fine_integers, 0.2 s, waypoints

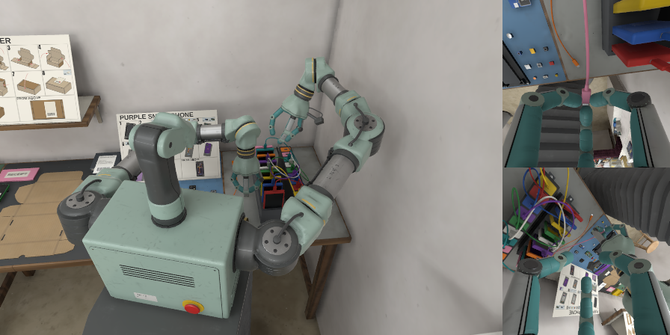R 534 -179 364, -24 35 -91, -49 76 42, 43, tips 0 -30 147, 26 15 147, -26 15 147. L 423 -86 187, -20 -6 -98, 62 -78 -8, 10, tips 0 14 133, 13 -8 132, -9 -5 130. Base. Camera -365 -230 1002, 74 12 -66, 18 -98 2
53375,-17858,36449,8274,-28214,-6209,4349,0,-2991,14662,2573,1471,14655,-2561,1502,14654,42302,-8567,18704,-29417,-10322,3267,1017,0,1398,13298,1252,-820,13230,-890,-519,12984,0,0,0

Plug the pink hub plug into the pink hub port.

53351,-17805,36420,8274,-28215,-6206,4438,0,-3015,14669,2609,1480,14664,-2642,1546,14669,43940,-8495,27374,-29135,-10684,3184,0,0,1100,13157,939,-340,12916,-882,-523,12972,-5,-6,-5
